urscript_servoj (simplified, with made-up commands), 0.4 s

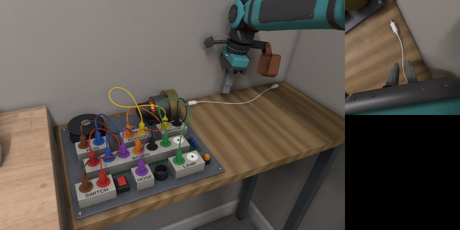R joints -5 11 97 7 71 95, 754 87 54, 1 12 -99, 100 -5 0, 19. Camera 52 408 461, 80 -18 -57, -18 -98 5
servoj([-0.0866, 0.1902, 1.7004, 0.1271, 1.2338, 1.6653])
rq_move(212)

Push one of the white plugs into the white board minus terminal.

servoj([-0.0905, 0.1943, 1.7099, 0.1124, 1.2249, 1.6756])
